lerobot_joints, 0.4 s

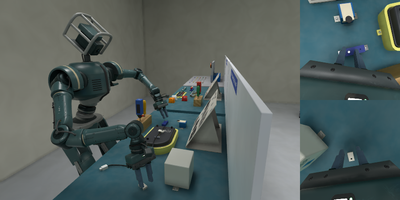R joints 37 38 -28 80 -143 90 42, 554 -372 46, 23 -12 -96, -45 -89 0, 36. L joints 57 81 -85 118 -121 40 24, 427 324 59, 46 -20 -87, -41 -91 0, 25. Torso joints 416. Base. Camera 804 -916 524, -36 90 -25, 93 36 -4
{"right_j1.pos": 37.4, "right_j2.pos": 37.9, "right_j3.pos": -28.4, "right_j4.pos": 80.2, "right_j5.pos": -143.4, "right_j6.pos": 89.8, "right_j7.pos": 41.7, "right_grip.pos": 33, "left_j1.pos": 56.6, "left_j2.pos": 80.8, "left_j3.pos": -84.5, "left_j4.pos": 118.1, "left_j5.pos": -121.0, "left_j6.pos": 40.3, "left_j7.pos": 23.7, "left_grip.pos": 23, "t1.pos": 416.5, "forward.pos": 0.0, "left.pos": 0.0, "turn_left.pos": 0.0}

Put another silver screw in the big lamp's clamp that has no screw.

{"right_j1.pos": 33.9, "right_j2.pos": 39.1, "right_j3.pos": -28.2, "right_j4.pos": 87.0, "right_j5.pos": -143.3, "right_j6.pos": 92.0, "right_j7.pos": 45.8, "right_grip.pos": 33, "left_j1.pos": 56.6, "left_j2.pos": 80.8, "left_j3.pos": -84.5, "left_j4.pos": 118.1, "left_j5.pos": -121.0, "left_j6.pos": 40.3, "left_j7.pos": 23.7, "left_grip.pos": 23, "t1.pos": 416.5, "forward.pos": 0.0, "left.pos": -0.1, "turn_left.pos": 0.0}
